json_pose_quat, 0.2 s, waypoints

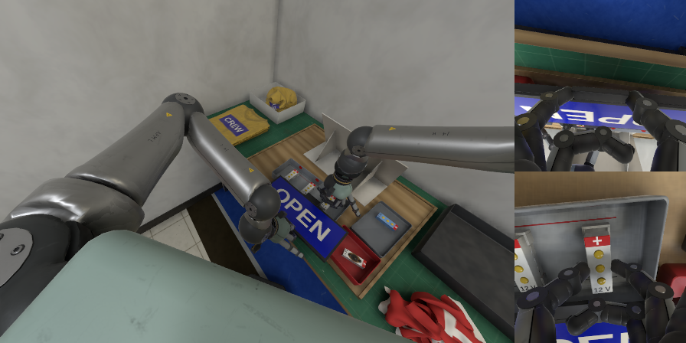R 522 -137 57, -3 -4 -100, -50 -86 5, 20, tips 0 -20 145, 23 104 128, 0 18 148, -23 -22 97. L 366 9 72, 43 -30 -85, 53 85 -3, 56, tips 0 37 145, 23 -104 128, 0 -36 148, -23 22 97. Base. Camera 134 31 663, 58 19 -80, 31 -95 0
{"right": {"position": [0.522, -0.137, 0.057], "rotation": [0.024, 0.965, -0.262, -0.007], "gripper": 0.020, "thumb": [0.000, -0.020, 0.145], "index": [0.023, 0.104, 0.128], "middle": [0.000, 0.018, 0.148], "ring": [-0.023, -0.022, 0.097]}, "left": {"position": [0.366, 0.009, 0.072], "rotation": [0.256, 0.260, 0.927, -0.090], "gripper": 0.056, "thumb": [0.000, 0.037, 0.145], "index": [0.023, -0.104, 0.128], "middle": [0.000, -0.036, 0.148], "ring": [-0.023, 0.022, 0.097]}, "base": [0.000, 0.000, 0.000]}

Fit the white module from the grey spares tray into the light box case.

{"right": {"position": [0.522, -0.137, 0.053], "rotation": [0.035, 0.965, -0.261, -0.009], "gripper": 0.005, "thumb": [0.000, -0.012, 0.142], "index": [0.023, 0.105, 0.127], "middle": [0.000, 0.004, 0.143]}, "left": {"gripper": 0.041, "thumb": [0.000, 0.032, 0.145], "index": [0.023, -0.103, 0.128], "middle": [0.001, -0.027, 0.147], "ring": [-0.023, 0.021, 0.098]}}
